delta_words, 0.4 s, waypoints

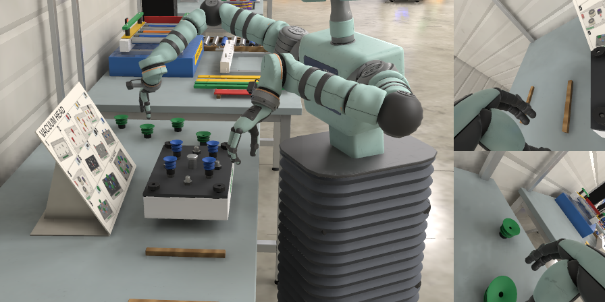R -268 662 2025, 0 100 0, -28 0 96, 65, tips 12 0 104, 20 78 105, 5 78 105. L 39 532 1319, 0 100 0, 69 0 73, 43, tips 13 -11 104, 20 -67 105, 5 -67 105. Base. Camera 750, 0 37 93, 100 0 0

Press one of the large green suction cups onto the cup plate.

R near 2 tipaway 0 close 1t500500500i500500500m500501500 L right 0 open 1t500500500i500500500m500500500 B500500500
